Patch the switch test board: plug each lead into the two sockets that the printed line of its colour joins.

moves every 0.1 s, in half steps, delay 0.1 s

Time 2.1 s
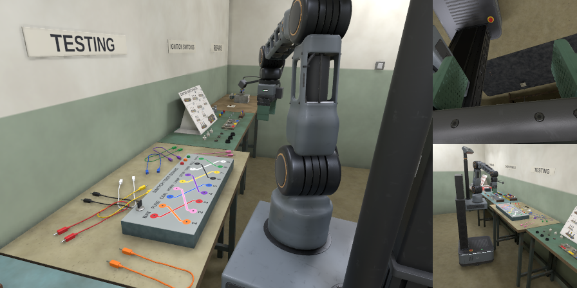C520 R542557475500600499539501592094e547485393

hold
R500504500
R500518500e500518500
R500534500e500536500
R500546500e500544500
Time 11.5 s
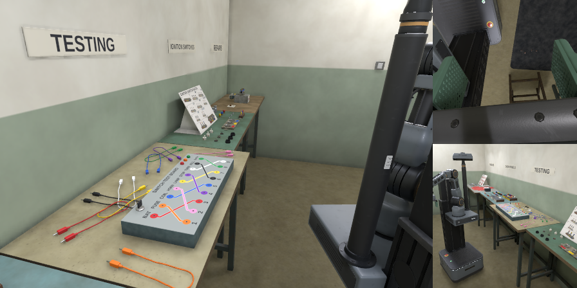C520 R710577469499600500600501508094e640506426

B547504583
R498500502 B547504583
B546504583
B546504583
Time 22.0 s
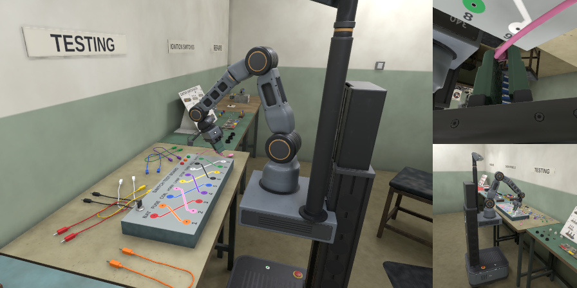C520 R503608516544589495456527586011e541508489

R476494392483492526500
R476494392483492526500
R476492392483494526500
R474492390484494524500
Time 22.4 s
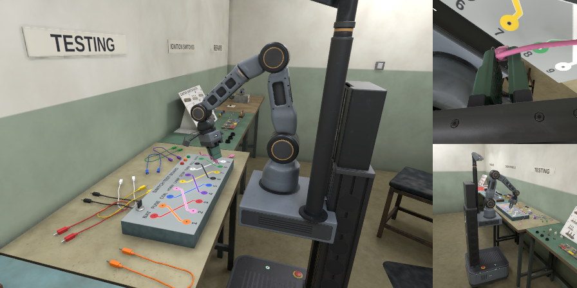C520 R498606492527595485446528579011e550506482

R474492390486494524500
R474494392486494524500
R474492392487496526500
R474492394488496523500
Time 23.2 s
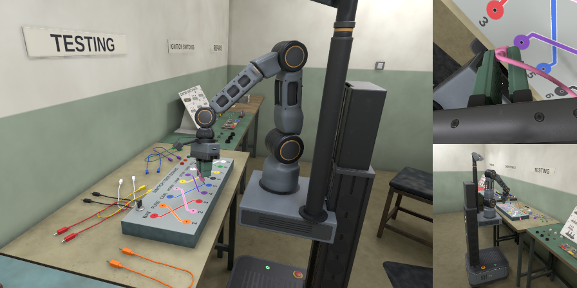C520 R488603448496596471432518571011e557505479

R438500481489498531500
R433508531491500527500
R437514571496500523500
R443522589498502520500
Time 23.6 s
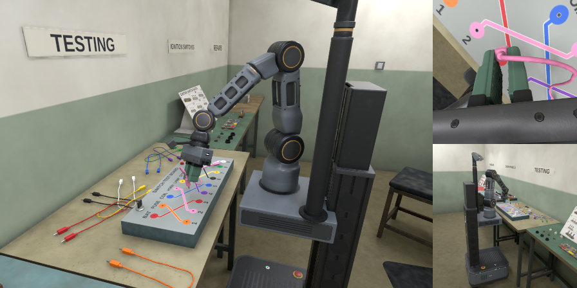C520 R475604445475590465428508569011e551505478

R449528588500502516500
R461534567501502512500
R476536539501502506500
R490524517
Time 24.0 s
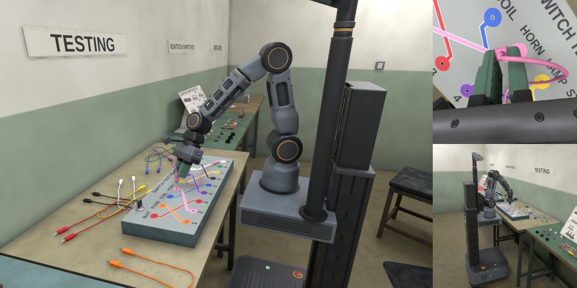C520 R465610461466587464429500570011e542507480

hold
hold
hold
R500502502
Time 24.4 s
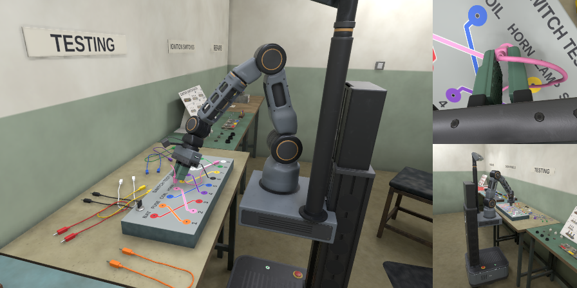C520 R465612462465587465429500570011e541507480

R502504502500500502500
R504506504498500502500
R505508506
R502510504
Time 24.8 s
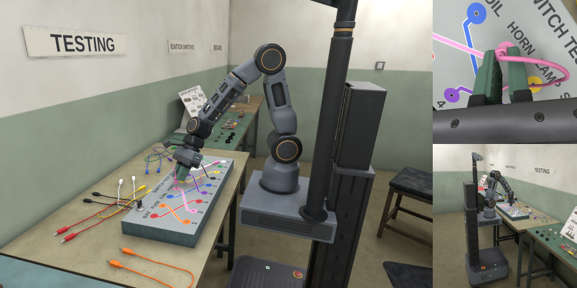C520 R465613463464586464429500570011e541507480

R500510502
R500510500
R500512500
R500512500
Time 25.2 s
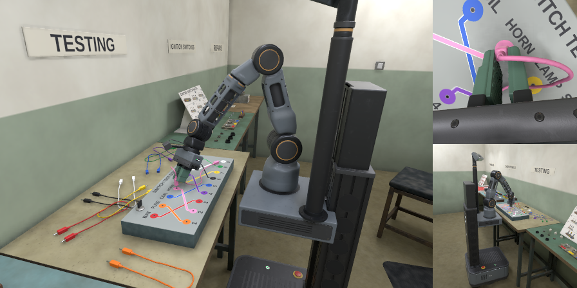C520 R465615463465586464429500570011e539508480

R500512500
R500514500
R500518500
R500516500500500500500
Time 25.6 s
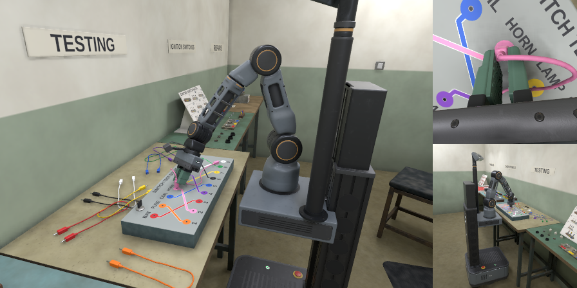C520 R466617463464586464429500570011e538508480

R500520500
R498524500
R498526500
R498524500
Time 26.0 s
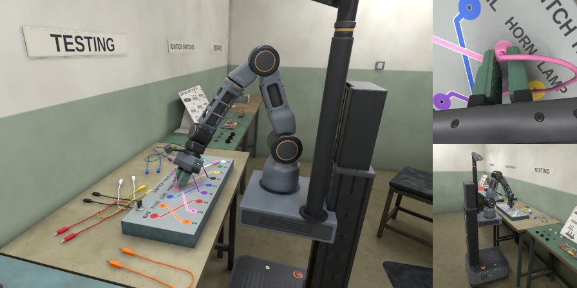C520 R466618463463585463429500570011e536509480

R498500500502500498500
hold
hold
hold
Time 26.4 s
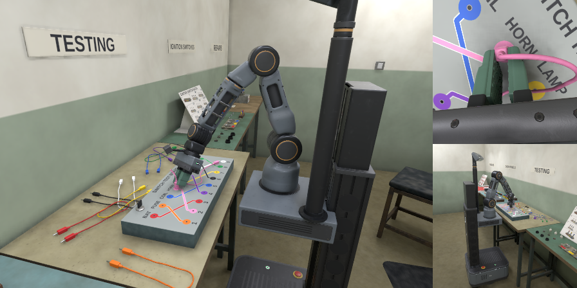C520 R465618463464586463429500570011e536509480

hold
hold
R500502500502500500518
hold
hold
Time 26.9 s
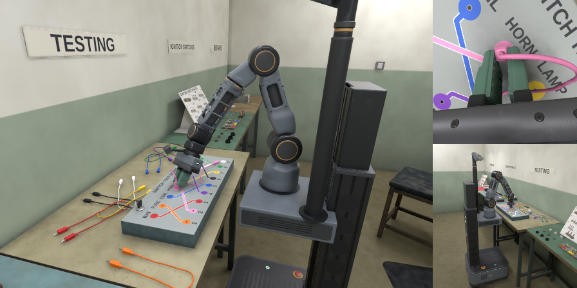C520 R465618463464586463428500570011e536509480

hold
hold
hold
R502482504
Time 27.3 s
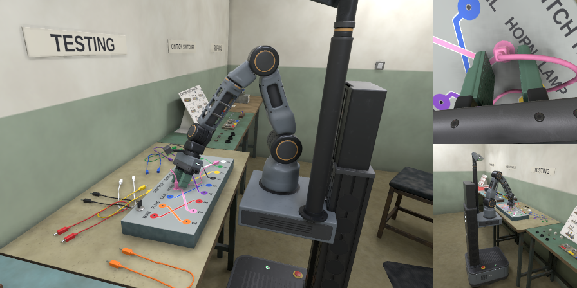C520 R465619463464586464429500570029e536509480

R507452507
R511426511
R513408513
R516400514
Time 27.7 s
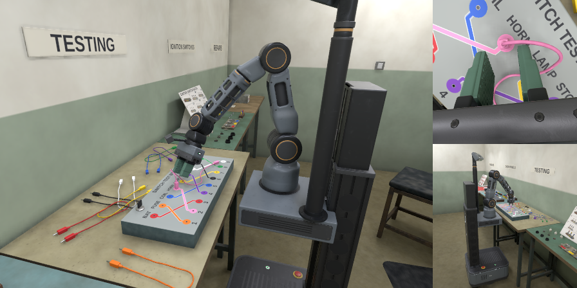C520 R467604465464586464429500570029e550506480

R516398516502500498500
R519416522507500493500
R524444534516500484500
R527476541522500478500
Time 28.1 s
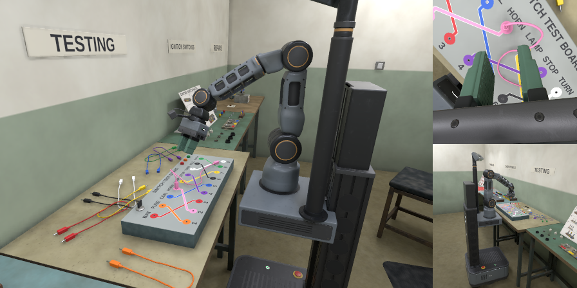C520 R472586470469590469429499570029e564505480

R527498543525500473500
R525512542527500473500
R525516542527500475500
R525518542527500475500
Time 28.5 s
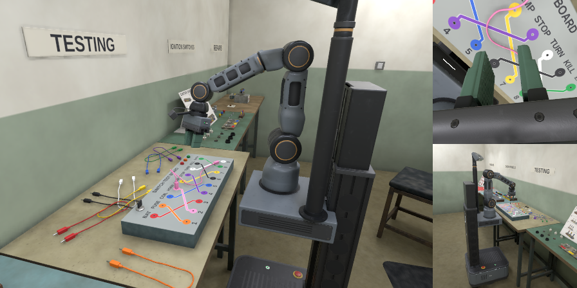C520 R477587479487598488429499570029e562505480

R525520542527500473500
R524520540525500473500
R522518540525500475500
R524518540527500475500
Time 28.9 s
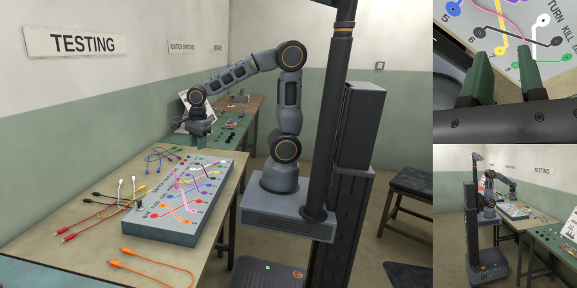C520 R482591487504600505428500570029e558505480

R522520540527500475500
R522520540527500475500
R522518540525500475500
R522518538525500475500
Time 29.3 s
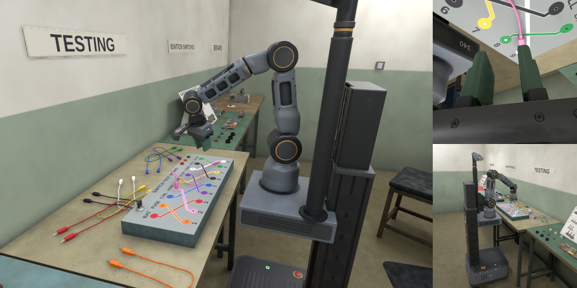C520 R488595497525593527428499569029e549506480

R522520538525500475500
R522520536527500473500
R522520538527500473500
R522522536525500475500
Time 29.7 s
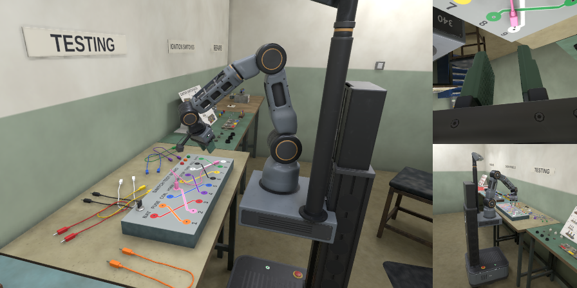C520 R492599504540581543428499569029e542507481

R522524536525500475500
R520528538527500475500
R520532538527500475500
R519536530522500478500
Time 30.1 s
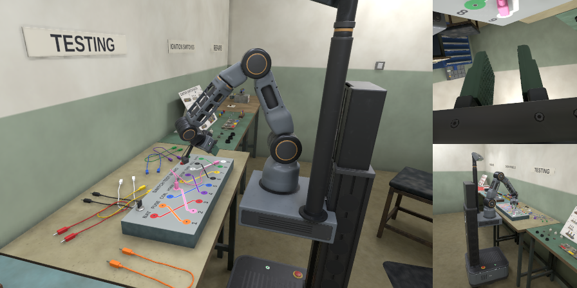C520 R498606514555559559428499569029e527513482

R513538523516498484500
R507530513511498491500
R505516506504500496500
hold
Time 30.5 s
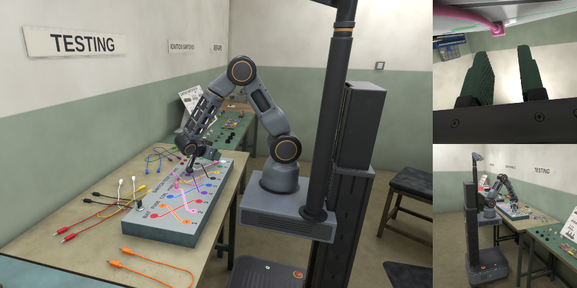C520 R500612517560549564427500569029e519517483

hold
hold
R500502500
R498506500500502502500
R498510500498504502500
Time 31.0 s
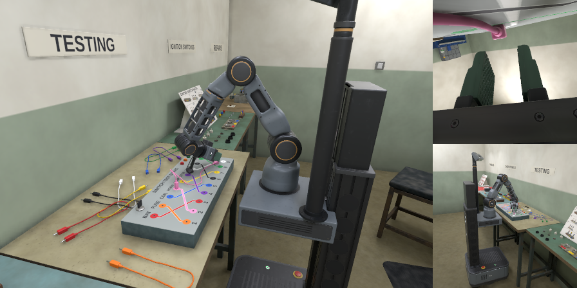C520 R500612517560549563427500569029e519517483

R498512500498504500500
R500512500
R500512498
R500510498
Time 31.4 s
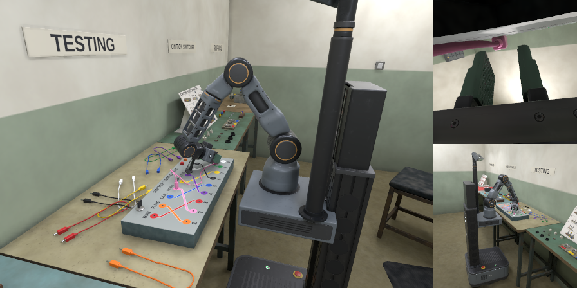C520 R500615517561550562429500570029e516519483

R498510500
R500512502
R500512500
R500510500
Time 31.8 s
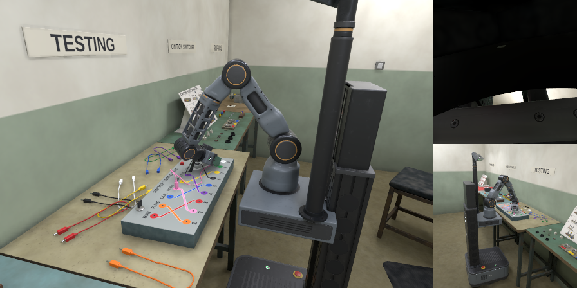C520 R499617517561550562429500570029e514520483

R500500500
hold
hold
hold
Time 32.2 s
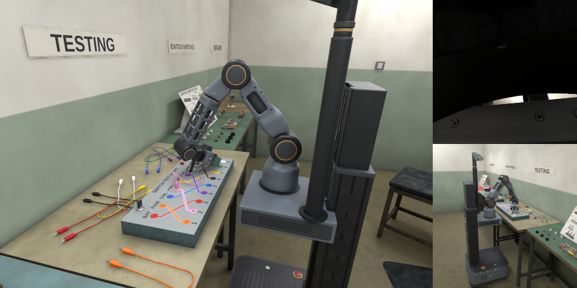C520 R500617517561550562429500570029e515520483

hold
hold
R500500500500500500471
hold
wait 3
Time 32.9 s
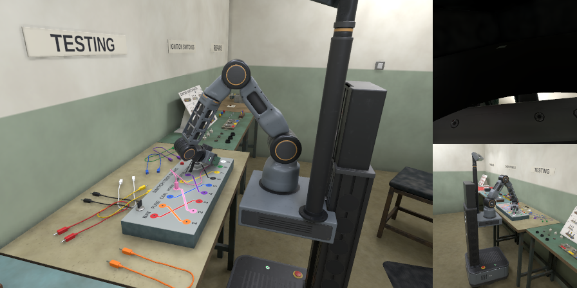C520 R499617517561550562429500570012e515520483

hold
R500488498498500502500
R499460490494498503500
R497440474489496507500
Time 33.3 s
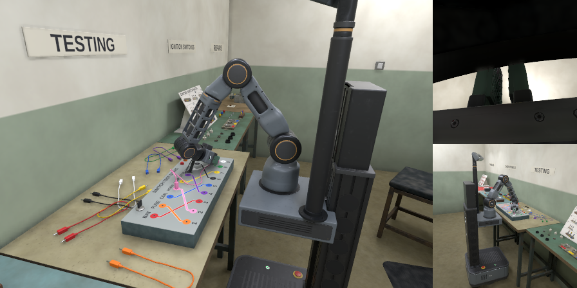C520 R499613516560552561428500570011e518518483

R493440453479494512500
R489450437471492515500
R489462433468490518500
R488472431468490518500
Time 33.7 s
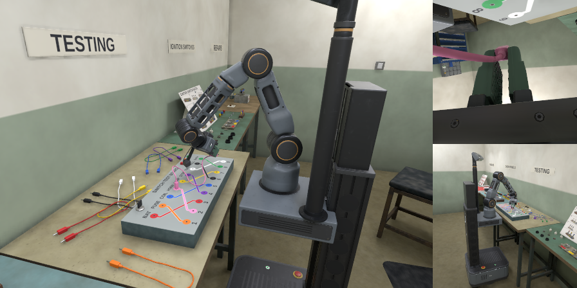C520 R497602504549569553424505565011e535509479

R488480431468492518500
R486484431468492518500
R488484431468490518500
R486484431466490518500
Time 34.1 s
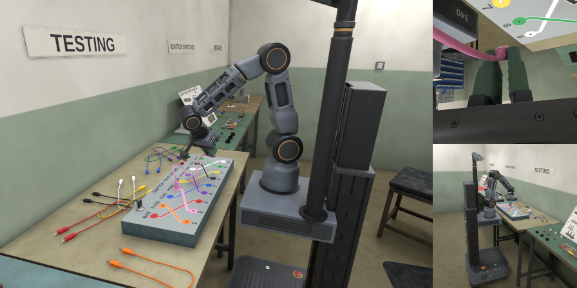C520 R495598490537584539419509558011e544507478

R486484431466490518500
R486486429466492520500
R486486427468492520500
R484486427468490518500
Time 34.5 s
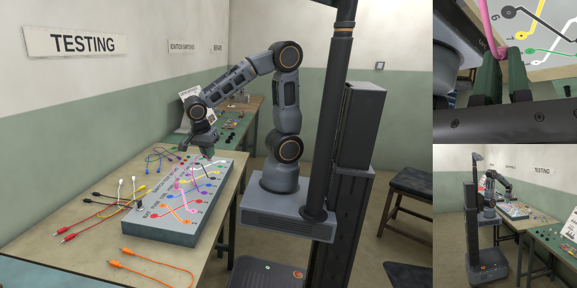C520 R492594473521596517413510549011e555505479

R484488427466490518500
R486490427466490518500
R486494427466490518500
R484498427468492518500
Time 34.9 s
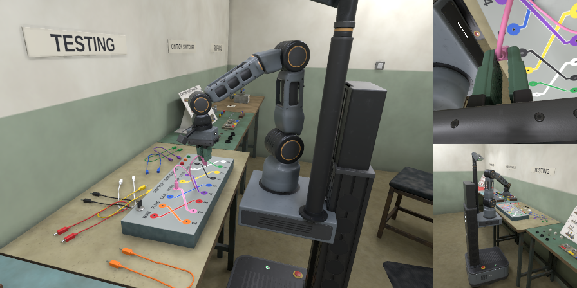C520 R489592459509600496409510541011e559505479

R482504428468492520500
R482512426466490520500
R484528423466490518500
R484548425468490518500
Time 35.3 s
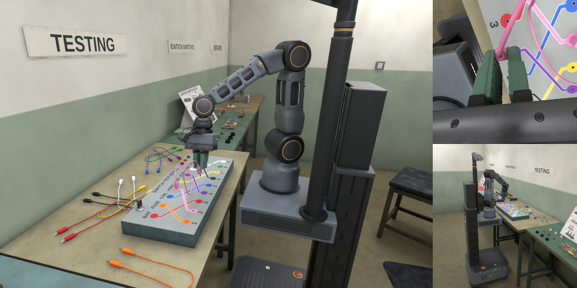C520 R485595441495595469405505531011e558505479

R484568431470490517500
R486576445473494515500
R490566467485498508500
R496546484492498505500
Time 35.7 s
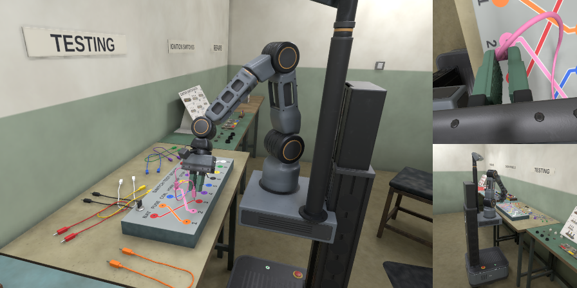C520 R483609429488587453403501526011e546506474

R499524494
hold
hold
hold
R498502504
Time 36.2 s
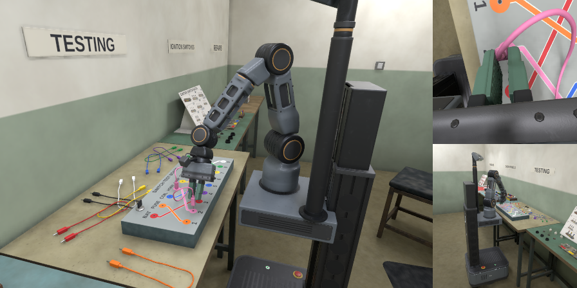C520 R483612428487586451403500525011e544507473

R499506506
R500510504
R500512502
R500512502
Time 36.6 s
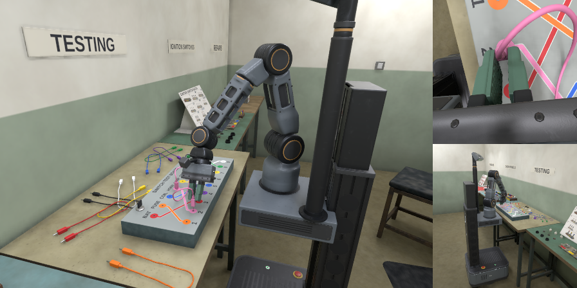C520 R483614429487586451403500525011e542507473

R500512502
R500510500
R500514500
R500514500
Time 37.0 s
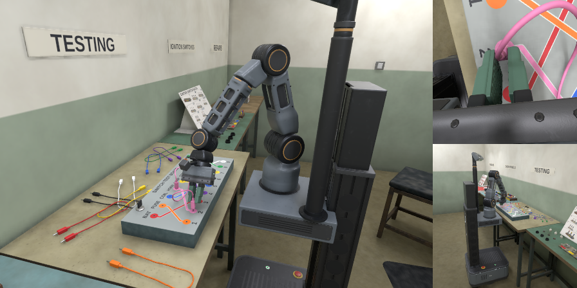C520 R482616429487586451403500525011e541508473

R500516500
R500516500
R500520500502502498500
R500522500
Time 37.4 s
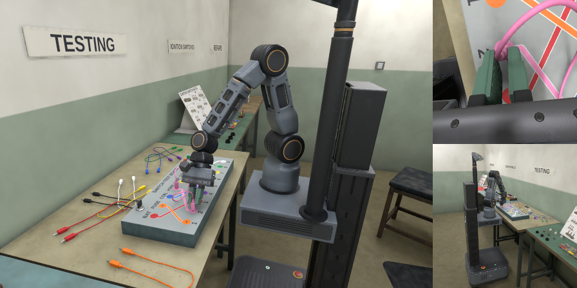C520 R482617429487586450403500526011e539508472

R500526500
R500526500
R500500500502500500500
hold
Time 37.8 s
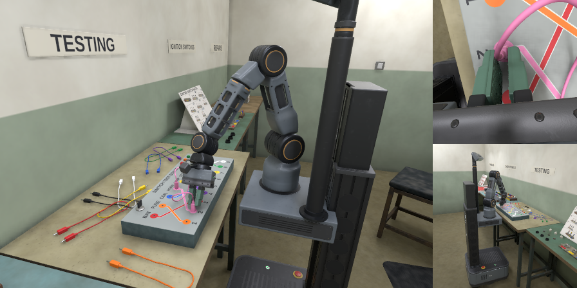C520 R482618429487586450403500526011e539508472

hold
hold
hold
hold
R500500502502500500518
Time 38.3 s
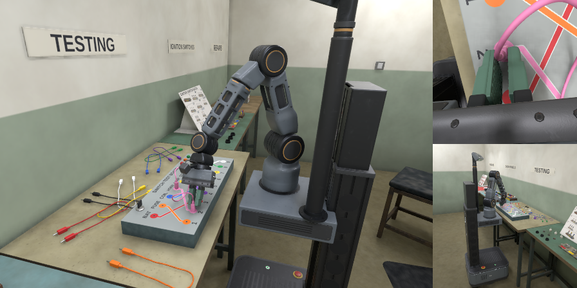C520 R482618429487586451403500526011e539508472

hold
hold
hold
R500500500
